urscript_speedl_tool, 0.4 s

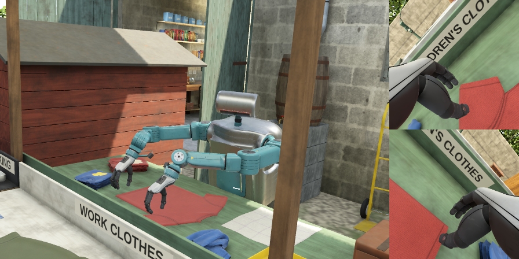R -298 658 1768, 0 100 0, -69 0 -72, 47, tips 15 16 124, 21 77 125, 4 80 125. L -116 652 1509, 1 100 0, 72 -1 69, 47, tips 15 -16 124, 21 -77 125, 4 -79 125. Base. Camera 718, 1 20 98, 100 -6 0

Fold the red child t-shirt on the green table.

speedl(in_tool([0.004, 0.015, 0.050, 0.00, 0.00, 0.00]), a=5) # right
rq_move(164) # right
set_thumb([0.000, 0.007, 0.000]) # right
set_index([0.000, -0.007, 0.000]) # right
set_middle([0.000, -0.015, 0.000]) # right
speedl(in_tool([0.021, -0.048, 0.066, 0.02, 0.00, -0.09]), a=5) # left
rq_move(163) # left
set_thumb([0.000, -0.014, 0.000]) # left
set_index([0.000, 0.011, 0.000]) # left
set_middle([0.000, 0.016, 0.000]) # left
set_base([0.000, 0.000, 0.000])
